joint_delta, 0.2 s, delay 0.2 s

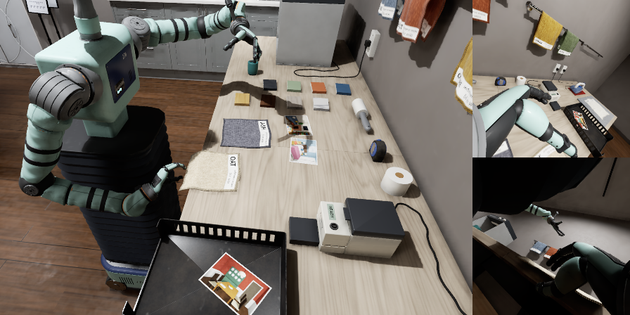R joints -29 15 -17 103 -47 59 22, 273 -116 877, 71 63 -31, 23 20 95, 34, tips 13 16 105, 18 62 105, 3 63 106. L joints 68 59 -37 107 117 -56 87, 470 41 1267, -31 -88 -37, -95 26 16, 81, tips 13 10 103, 18 -89 104, 3 -89 105. Torso joints 315. Camera 552 -871 1614, -8 76 -65, 99 11 1

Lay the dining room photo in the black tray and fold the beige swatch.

R568475512418520614434501t500500500i500501500m500500500 L500501500501500500501500
